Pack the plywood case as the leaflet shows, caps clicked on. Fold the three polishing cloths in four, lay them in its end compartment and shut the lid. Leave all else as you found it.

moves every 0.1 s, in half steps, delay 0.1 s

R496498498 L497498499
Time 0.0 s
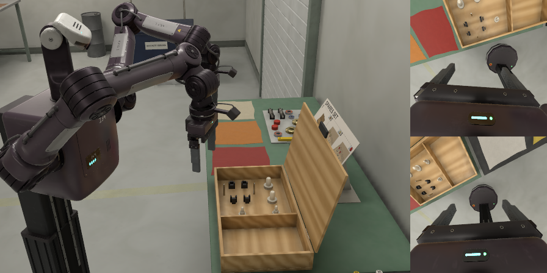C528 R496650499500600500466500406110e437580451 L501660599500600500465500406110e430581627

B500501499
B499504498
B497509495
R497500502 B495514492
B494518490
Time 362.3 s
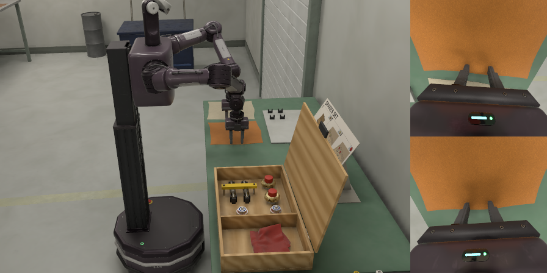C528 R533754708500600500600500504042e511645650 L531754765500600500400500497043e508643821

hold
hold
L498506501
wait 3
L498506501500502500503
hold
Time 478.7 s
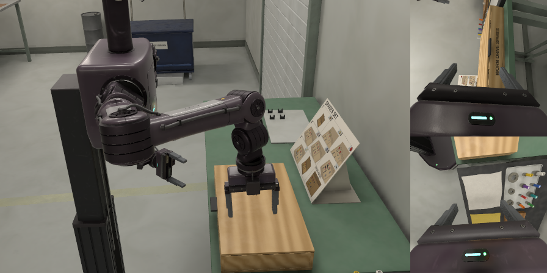C528 R526669463505600500600495502101e461592425 L476721591577507437491600500100e433651670

done
